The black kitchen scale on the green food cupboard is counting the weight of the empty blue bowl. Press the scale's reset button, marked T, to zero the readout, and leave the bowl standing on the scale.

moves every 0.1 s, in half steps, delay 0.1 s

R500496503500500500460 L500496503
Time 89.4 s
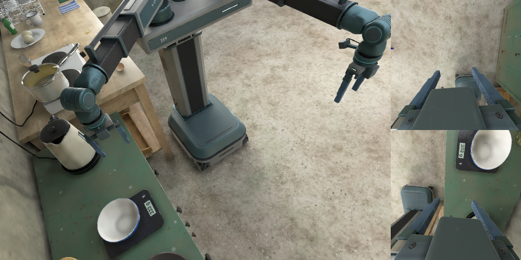C551 R410659365499600500416500446080e416596389 L616659404500600500416500445080e601596425

R503496497496504498460
R507496490489510497460
R515494483482516495500
R517492478476522495460
R519488474472526494460
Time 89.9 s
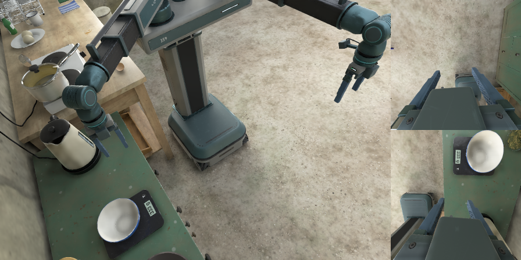C551 R412659362501600491411497454050e416596391 L616659404500600500416500445080e601596425

R518484472472526494460
R518482472472526494472
R519478474472526494500
R519476474470524492500
R518472472470524492500
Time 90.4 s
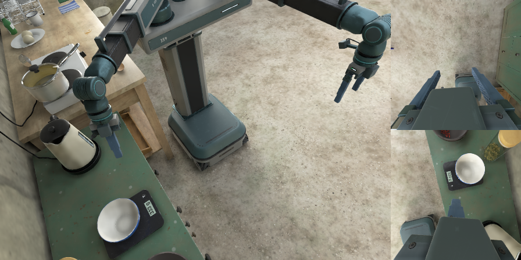C551 R416655354501594465403493478000e420596399 L616659404500600500416500445080e601596425

R518470472472526494500
R516468473472526494500
R516464473472526494500
R515462475472524494500
R515466478475522494500
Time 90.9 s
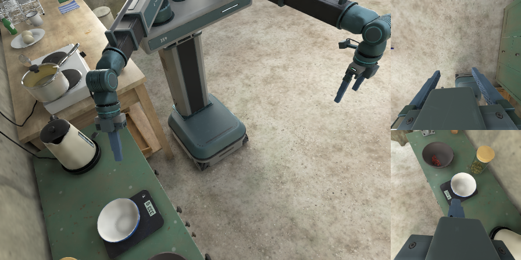C551 R421648346495582443400496503000e427596406 L616659404500600500416500445080e601596425

R510472485482516495500
R506480492489510497500
hold
hold
R500496503500500500500
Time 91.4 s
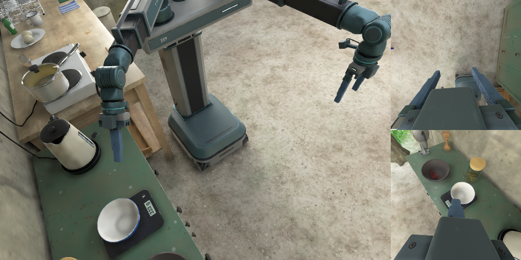C551 R423643343491575434401500513000e431596409 L616659404500600500416500445080e601596425

R500498503 L500500503
R500506503e500510500 L500506503e500510500
R500516503e500520500 L500518503e500520500
R500528503e500532500 L500528500e501532499
R500538503e501540499 L500538500e501540499
R500546500e499544496 L500546503e500544500
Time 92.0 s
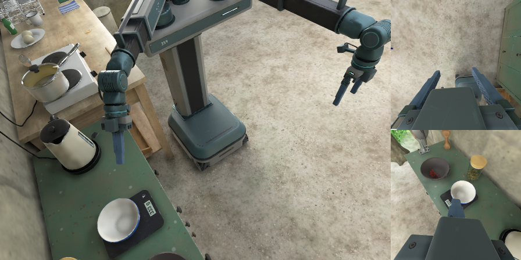C551 R423648343491575434401500513000e432600409 L616664404500600500416500445080e601600425

R499552501e500546492 L500554503e500546500
R500554503e499544493 L500556503e500544500
R500552503e500546494 L500556503e500546500
R500548503e500544497 L500554503e500544500
R500546503e500544500 L499554501e500544500
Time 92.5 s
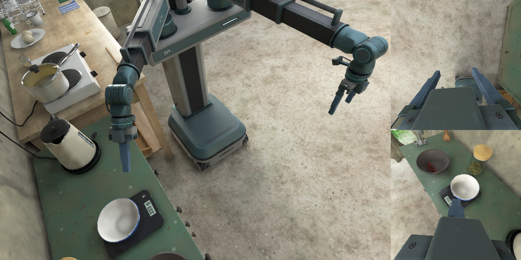C551 R423662343491576436401500513000e431613408 L616677404500600500416500445080e601613425

R500550503e500544497 L499556501e500544500
R499550501e500546497 L499556501e500546500
R499548501e500546497 L501556501e500546500
R500548503e500544500 L501556501e500544500
R500548503e501544499 L500554503e500544500
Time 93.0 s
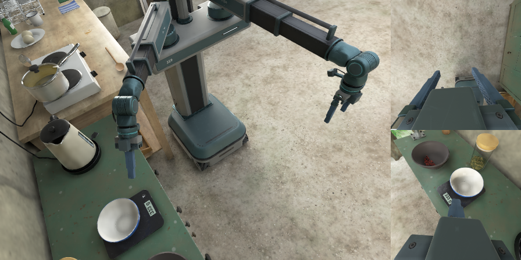C551 R423674343491576436401500513000e431625408 L616689404500600500416500445080e601625425

R501550501e500544497 L500556503e500544500
R501548501e501544499 L500554503e500544500
R500548503e500544500 L500554503e500544500
R500546503e500544500 L499554501e500544500
R499548501e499546499 L499554501e500546500
